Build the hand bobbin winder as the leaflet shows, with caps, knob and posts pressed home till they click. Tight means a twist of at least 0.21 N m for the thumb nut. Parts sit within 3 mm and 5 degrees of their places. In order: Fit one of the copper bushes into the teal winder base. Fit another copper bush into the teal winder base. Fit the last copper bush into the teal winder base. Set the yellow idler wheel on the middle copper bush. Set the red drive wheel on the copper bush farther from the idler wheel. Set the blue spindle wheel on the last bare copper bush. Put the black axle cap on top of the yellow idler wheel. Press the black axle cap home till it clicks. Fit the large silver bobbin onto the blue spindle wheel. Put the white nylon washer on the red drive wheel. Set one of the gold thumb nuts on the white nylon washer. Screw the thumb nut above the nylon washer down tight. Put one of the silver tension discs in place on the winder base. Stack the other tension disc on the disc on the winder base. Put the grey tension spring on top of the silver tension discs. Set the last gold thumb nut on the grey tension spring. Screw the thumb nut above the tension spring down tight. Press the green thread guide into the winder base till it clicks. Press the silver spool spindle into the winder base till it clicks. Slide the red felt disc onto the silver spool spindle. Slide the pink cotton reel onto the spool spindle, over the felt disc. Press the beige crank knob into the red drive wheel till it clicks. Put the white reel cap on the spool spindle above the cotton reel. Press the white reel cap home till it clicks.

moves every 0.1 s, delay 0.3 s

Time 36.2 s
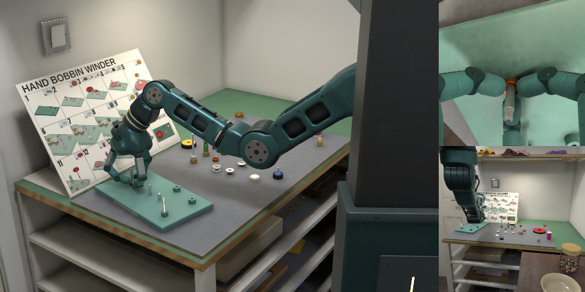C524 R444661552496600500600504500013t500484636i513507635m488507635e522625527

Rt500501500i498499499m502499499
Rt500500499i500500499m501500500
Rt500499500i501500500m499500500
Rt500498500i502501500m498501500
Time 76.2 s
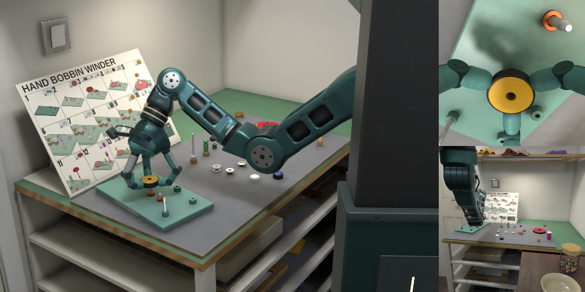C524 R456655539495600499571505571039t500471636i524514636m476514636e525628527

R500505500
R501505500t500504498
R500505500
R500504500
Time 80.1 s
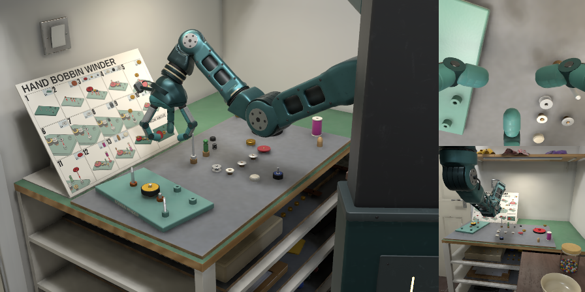C524 R467641579496600499587504549049t500467638i529517638m472516638e527615548

R529500542500509499500
R531500541500509499500
R533500540501510499500
R535500539501510500500
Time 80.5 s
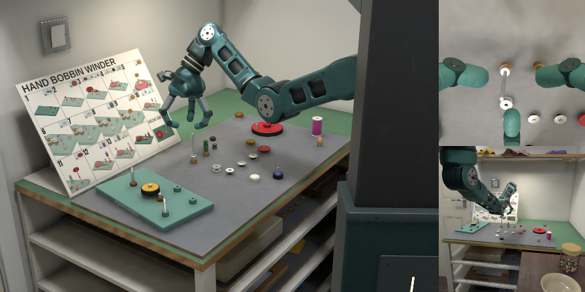C524 R480641601497600500594503535049t500467638i529517638m472516638e535610560

R536500537500509500500
R538499535500509499500
R540499533500509499500
R541500532500509499500
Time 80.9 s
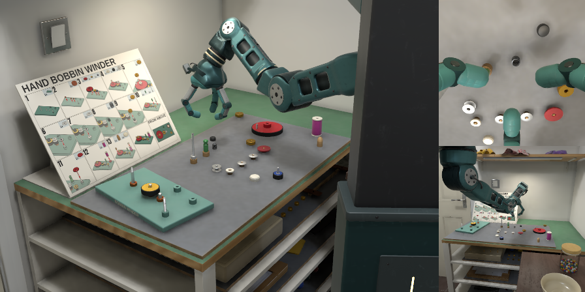C524 R493641616498600500597502523049t500467638i529517638m472516638e541608566

R542500530500509499500
R544501528501509499500
R545502526501508500500
R542512523500508500500
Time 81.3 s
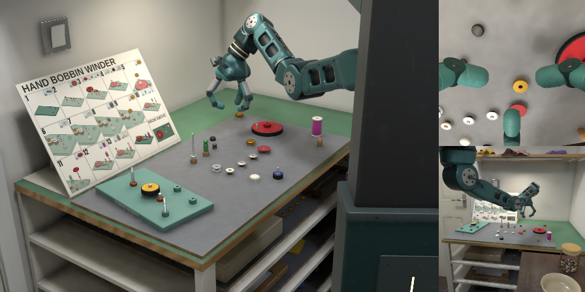C524 R512641632499600500600501508049t500467638i529517638m472516638e553602575

R537524519500507499500
R526531512500505499500
R513532506
R504523502
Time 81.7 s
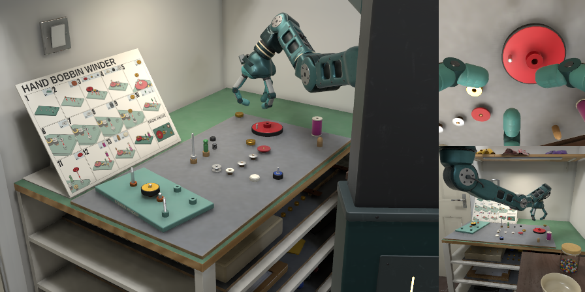C524 R531646642500600500600500496049t500467638i529517638m472516638e563600578

R501510500
hold
hold
R500492500500504499500t500501499i499499499m500500499
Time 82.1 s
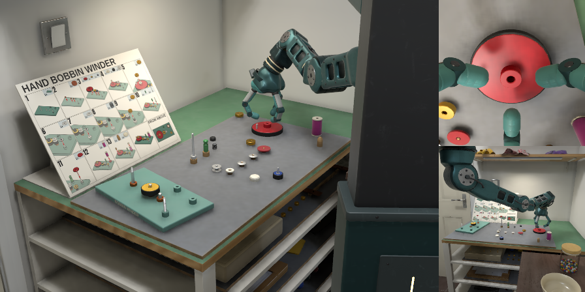C524 R534656644500600500600500494049t500467638i529517638m472516638e565601579

R500486500500508499500t500505499i496498499m504498499
R499489500500513500500
R499497500500516500500i496498499
R499507499500515500500i496498500m504498500
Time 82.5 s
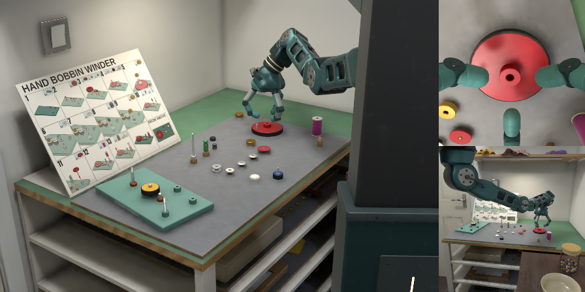C524 R534653644501600500599499488047t500468637i528516637m472516637e565603578

R499513499500511500500t500503499i499499499m501499499
R500510499500506501500t500505498i497498498m503498498
R500503500t500502500i498499500m502499500
Rt500500499i498499499m503498499
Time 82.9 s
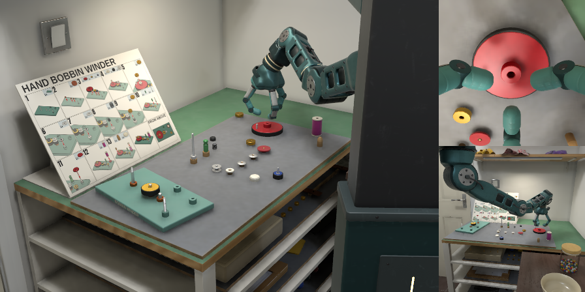C524 R534655644500600500595499467038t500472637i524514637m476514637e564609575

Rt500502499i495497498m506497498
R500501500t500500499i499499500m501499500
R500510501t500500501i501501501m498501501
R500519500
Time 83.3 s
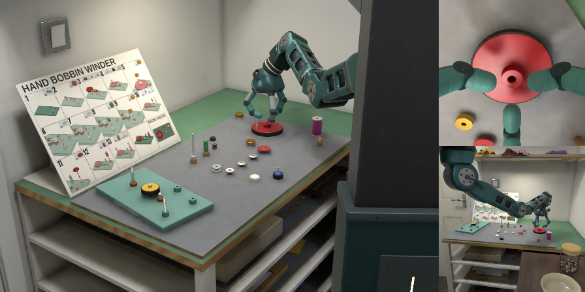C524 R534656644500600500594500466033t500475636i522513636m479512636e565610574

R500517500500500499500m498501501
R500509500
hold
hold
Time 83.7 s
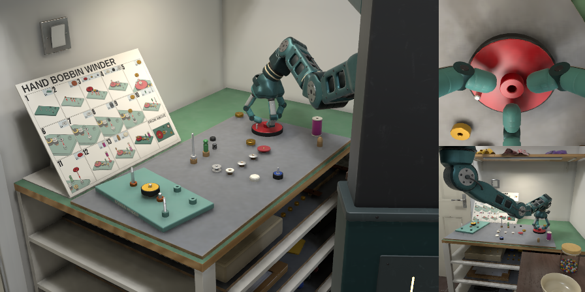C524 R534661644500600500594500466033t500475636i522512636m478512636e565610574

R500500500
hold
Rt500503500i498499500m502499500
Rt500506500i493496500m504498500
Ri492495500m504498500
Rt500504500i496498500m504498500
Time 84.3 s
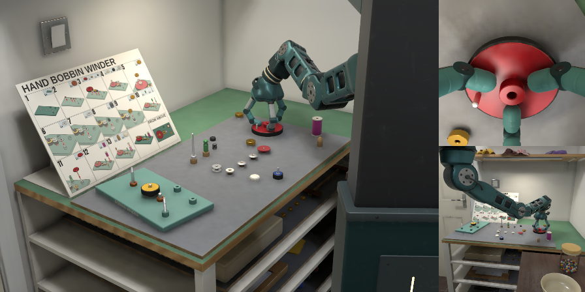C524 R534662644501600500594499466034t500475636i522513636m478513636e564611574

Rt500503500i496498500m504498500
Rt500498500i501501500m504498500
Rt500500498i497498498m502499498
Rt500502497i494497496m504497496
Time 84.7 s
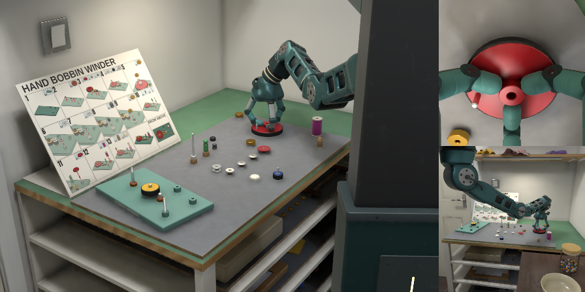C524 R534662644500600500594500466022t500481637i516509636m482510636e564611574

Rm505497496
Rt500503499m504498498
Rt500503499m504497497
Rt500504498i494497496m505497496
hold
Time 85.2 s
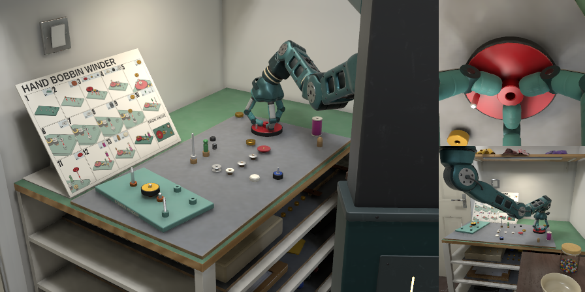C524 R534662644501600500594499466020t500481635i515508636m484509635e564611574

R500497500m505497497
R500484500
R499469500500499500500
R494457497500497500500i494496496
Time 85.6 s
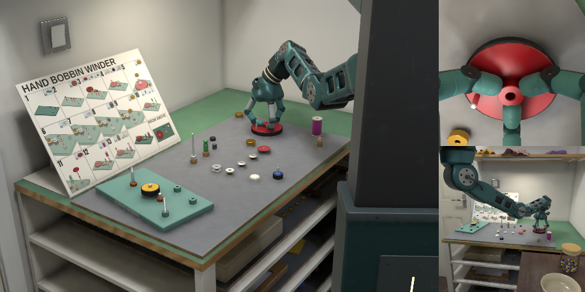C524 R534662644501600500594499466019t500481635i515508635m484509635e564611574

R487452494500495500500t500504498i493496496m506496496
R475457489500491499500t500505497i492496495m507496495
R465466484500488499500t500506497i491495495m508495495
R457479480499485499500
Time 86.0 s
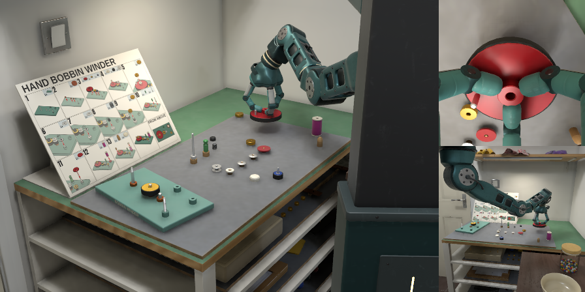C524 R531645643500600500595500470019t500481635i514508635m484509635e563606576

R454489477499483499500i491495494
R453496474499482499500
R454499472500482499500
R455499470500481499500
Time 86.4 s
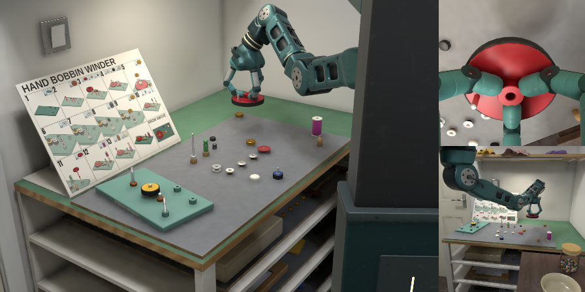C524 R514635635502600500600498491019t500481635i514508636m484509635e552601575

R457500468500481500500
R458499467500482500500
R459500465499482500500
R460499463499482500500
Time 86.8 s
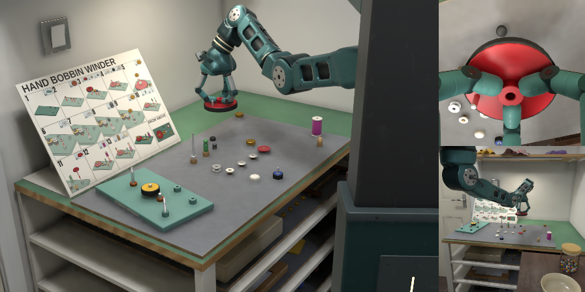C524 R494635622503600501598496519019t500481635i514508636m484509635e541599570

R462499462500482500500
R464499461500482500500
R465499460499482501500
R467499458499482501500
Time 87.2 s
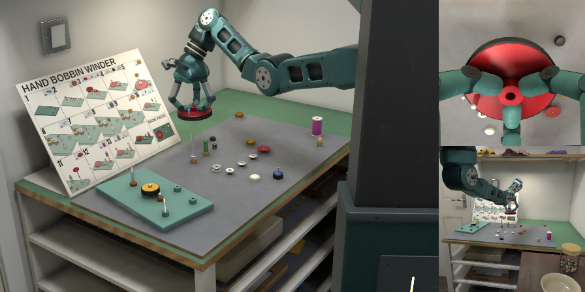C524 R477635606504600502589496545019t500481635i514508636m484509635e530597564

R469499456499483501500
R470498455499483501500
R472498454499482501500
R474498453499482501500
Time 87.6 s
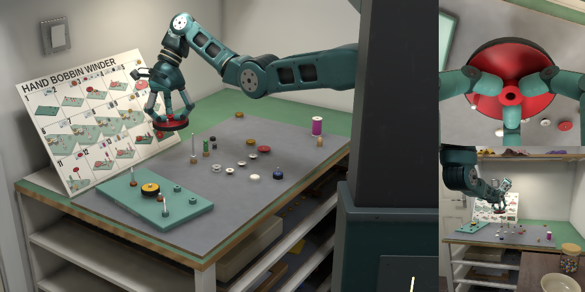C524 R462635587502600502574497567019t500481635i514508636m484509635e521596556

R476499453499482500500
R478502452499482501500
R481507454499484501500
R488517467499489501500
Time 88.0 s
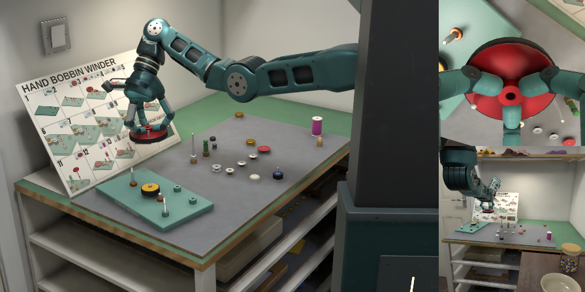C524 R450634567501600501553498585019t500481635i514508636m484509635e512593546

R494524482499493500500
R499518494i490496494m508495495
R500505499i490496494m508495495
Ri490496494m508495495
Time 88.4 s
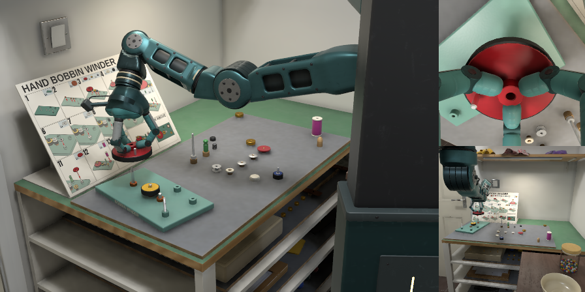C524 R445640553500600500538500593019t500481635i514508636m484509635e509594539

Ri490496494m508495495
R500499500i490496494m508495495
Ri490496494m508495495
R500501501i490496493m508495495
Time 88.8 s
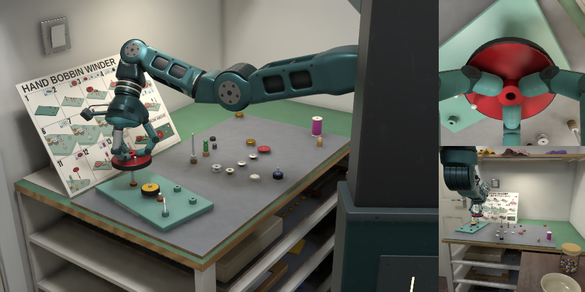C524 R444643552500600500536500593019t500481635i514508636m484509635e509595538

R499503501501500501500i490496493m508495495
R499504501i490496493m508495495
R500505500i490496493m508495495
R500505500i490496493m508495495
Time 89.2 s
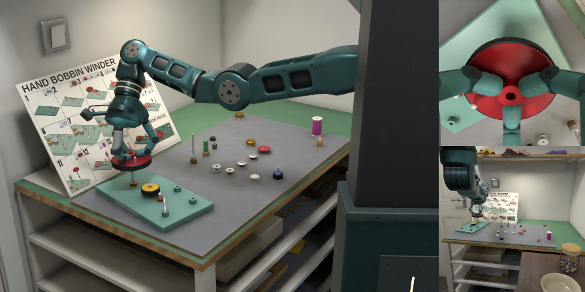C524 R444644552500600500536500593019t500481635i514508635m484509635e509596538

R500505500i490496493m508495495
R500504500i490496493m508495495
R500504500i490497493m508495495
R501504500i490497493m508495495
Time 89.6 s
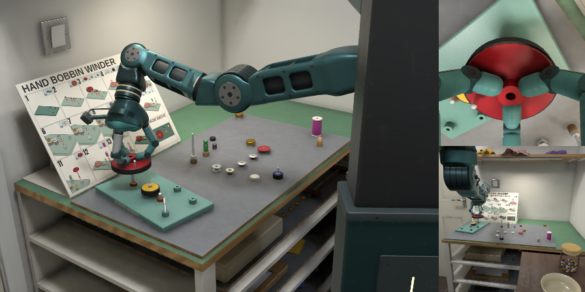C524 R444646552499600501536499593019t500481635i514508635m484509635e509596538

R501504500i490497493m508495495
R500504500i490497494m508495495
R500502500i490497494m508494495
Ri490497494m508494495
